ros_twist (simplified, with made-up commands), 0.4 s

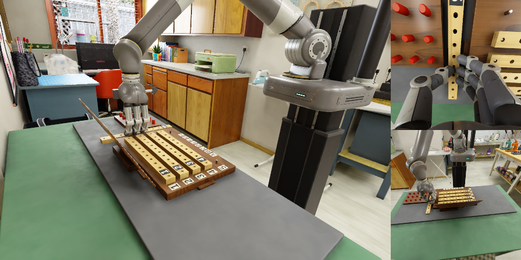R 637 -241 51, 0 0 -100, -13 99 0, 4, tips 0 -17 176, 30 10 178, 0 10 178, -30 11 178. Camera 817 528 362, -47 -80 -37, -87 49 6

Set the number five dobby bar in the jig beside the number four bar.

twist: {linear: {x: -0.009, y: 0.010, z: 0.128}, angular: {x: 0.00, y: 0.00, z: -0.11}}
gripper: {position: 0.000}
thumb: {thumb_x: 0.000, thumb_y: 0.033, thumb_z: -0.016}
index: {index_x: 0.000, index_y: -0.019, index_z: -0.008}
middle: {middle_x: 0.000, middle_y: -0.018, middle_z: -0.007}
ring: {ring_x: 0.000, ring_y: -0.019, ring_z: -0.007}
